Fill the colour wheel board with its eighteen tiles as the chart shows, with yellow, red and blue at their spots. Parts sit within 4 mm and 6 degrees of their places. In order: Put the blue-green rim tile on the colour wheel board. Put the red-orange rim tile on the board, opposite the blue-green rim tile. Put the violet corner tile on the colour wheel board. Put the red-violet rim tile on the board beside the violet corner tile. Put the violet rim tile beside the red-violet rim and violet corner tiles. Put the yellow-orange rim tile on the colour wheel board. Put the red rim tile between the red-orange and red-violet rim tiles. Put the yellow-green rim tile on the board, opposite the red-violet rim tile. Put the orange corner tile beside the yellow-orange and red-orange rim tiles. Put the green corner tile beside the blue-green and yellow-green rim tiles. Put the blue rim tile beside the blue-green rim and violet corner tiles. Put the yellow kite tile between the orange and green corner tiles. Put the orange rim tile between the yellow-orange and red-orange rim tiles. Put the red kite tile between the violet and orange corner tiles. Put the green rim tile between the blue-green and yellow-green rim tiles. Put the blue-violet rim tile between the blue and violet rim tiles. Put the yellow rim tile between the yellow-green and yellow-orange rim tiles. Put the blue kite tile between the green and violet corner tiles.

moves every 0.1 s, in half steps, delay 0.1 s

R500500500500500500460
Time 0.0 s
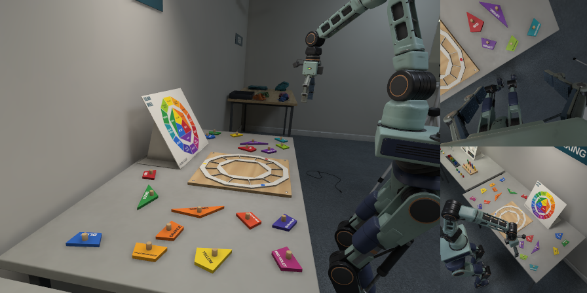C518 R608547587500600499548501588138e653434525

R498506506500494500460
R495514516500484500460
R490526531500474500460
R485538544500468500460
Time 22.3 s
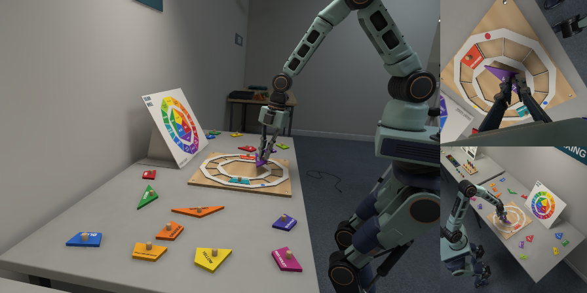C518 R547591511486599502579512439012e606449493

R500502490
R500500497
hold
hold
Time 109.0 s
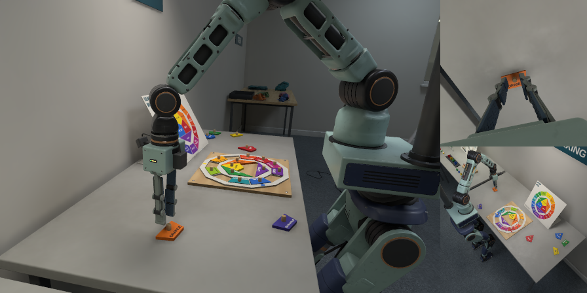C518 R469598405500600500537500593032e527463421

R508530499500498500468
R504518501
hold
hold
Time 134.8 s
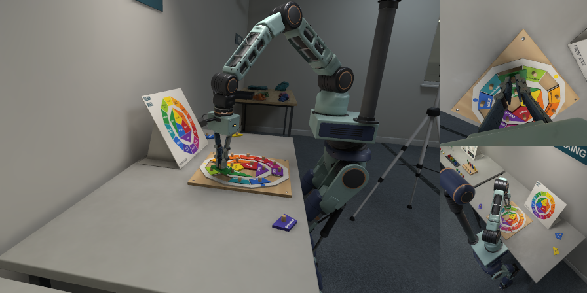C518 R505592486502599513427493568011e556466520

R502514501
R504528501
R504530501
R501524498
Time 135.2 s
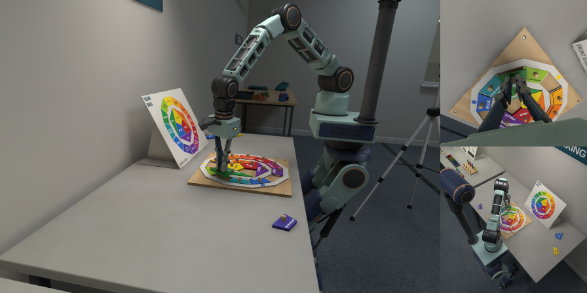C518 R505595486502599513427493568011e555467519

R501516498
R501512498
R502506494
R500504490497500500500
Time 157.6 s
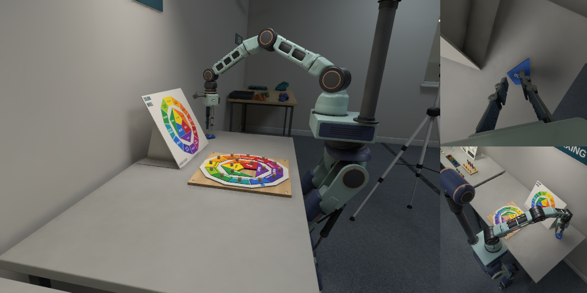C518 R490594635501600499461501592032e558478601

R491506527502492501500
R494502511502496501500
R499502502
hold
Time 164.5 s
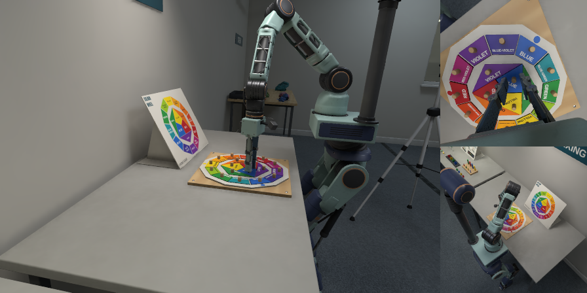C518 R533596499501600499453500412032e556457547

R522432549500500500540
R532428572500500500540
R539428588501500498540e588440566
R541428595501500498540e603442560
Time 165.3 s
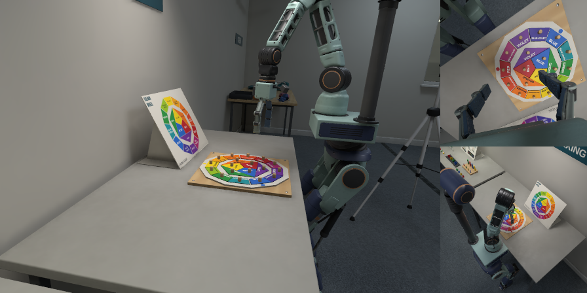C518 R547567530499600499453499412128e593433565

R517480539503500497500e552486480
R509488520e527494486
Re507498495
hold
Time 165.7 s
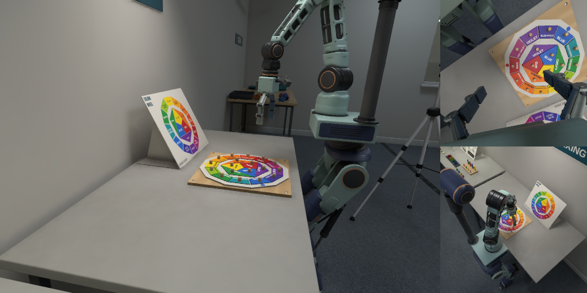C518 R550563537500600500453500412138e606430561

hold
hold
hold
hold
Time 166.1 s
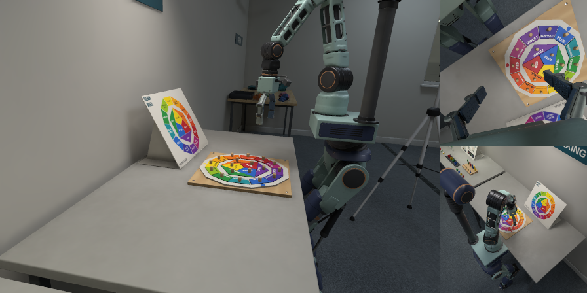C518 R550563537500600500453500412138e606430561

hold
hold
hold
hold
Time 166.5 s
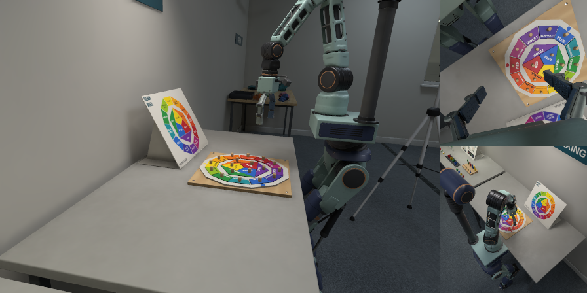C518 R550563537500600500453500412138e606430561

done
